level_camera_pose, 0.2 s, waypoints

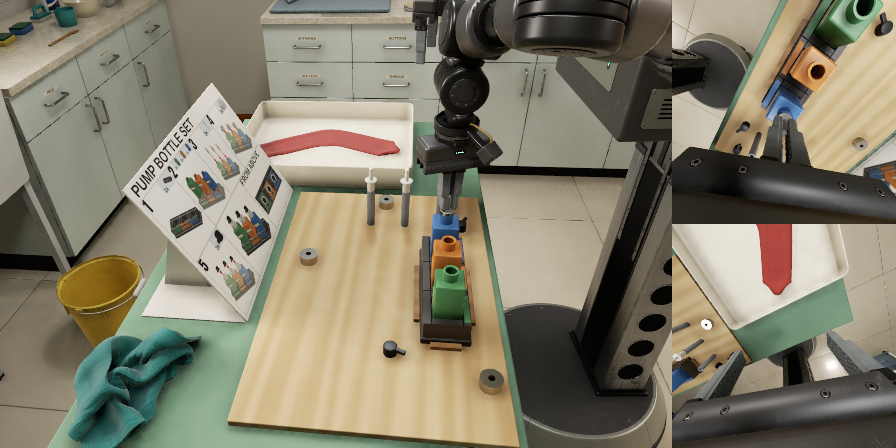R 190 394 1203, 0 100 0, 34 0 94, 110. L 173 508 754, 0 100 0, -98 0 -21, 6. Camera 668, -2 59 81, 100 4 0
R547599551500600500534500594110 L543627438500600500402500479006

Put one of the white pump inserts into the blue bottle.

L543629438500600500402500479000
